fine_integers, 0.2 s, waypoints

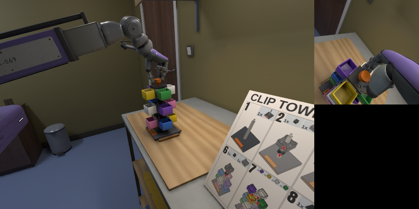R 699 17 269, -1 -1 -100, 94 33 -1, 31, tips 15 24 122, 23 69 122, 7 71 123, -8 29 69, -17 30 60. Base. Camera 451 -603 395, 33 88 -34, 92 -39 -10
69912,1712,26950,-18178,-25615,171,3111,1513,2367,12181,2326,6854,12235,659,7101,12320,-761,2862,6948,-1700,3027,6044,0,0,0

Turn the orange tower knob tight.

70046,1709,27049,-10622,-29570,-2,2652,1513,2917,12181,2326,7258,12336,659,6600,12320,-861,3161,7837,-1799,3226,7090,-8,-16,-1
